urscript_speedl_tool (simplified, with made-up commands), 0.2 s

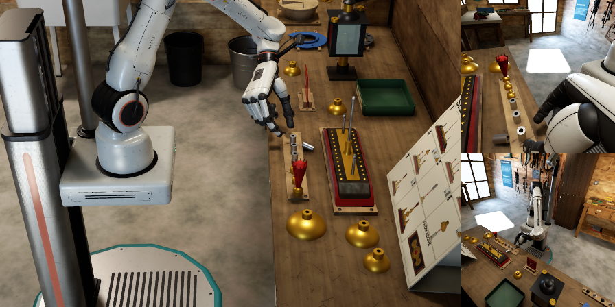R 144 981 1566, 42 84 -35, -64 0 -77, 19, tips 21 37 176, 22 94 178, 9 61 105, -14 57 94, -30 56 85. Base. Camera 1040, -1 57 82, 100 1 0

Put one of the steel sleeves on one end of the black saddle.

speedl(in_tool([0.015, 0.001, 0.049, 0.00, 0.00, 0.00]), a=5)
rq_move(228)
set_thumb([-0.001, 0.013, 0.000])
set_index([0.000, -0.018, 0.001])
set_middle([0.000, 0.000, 0.000])
set_ring([0.000, 0.000, 0.000])
set_little([0.000, 0.000, 0.000])
set_base([0.000, 0.000, 0.00])
